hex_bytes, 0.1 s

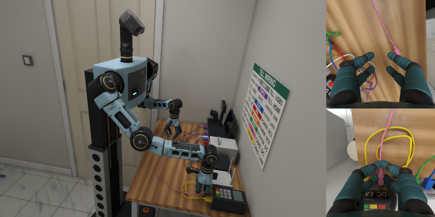R 228 749 713, -4 100 1, 13 -1 99, 0, tips 19 -2 130, 19 7 132, -19 12 130, -19 -11 130. L 105 705 1136, 0 100 0, -86 0 51, 27, tips 19 22 131, 19 -21 131, -19 -22 131, -19 21 131. Base. Camera 798, 2 41 91, 100 -6 0

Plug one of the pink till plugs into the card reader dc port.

7E78007FC800800800FFF800800800800800800800800800800800800800800800800800800C0F800800800800800800800800800800800800800800800
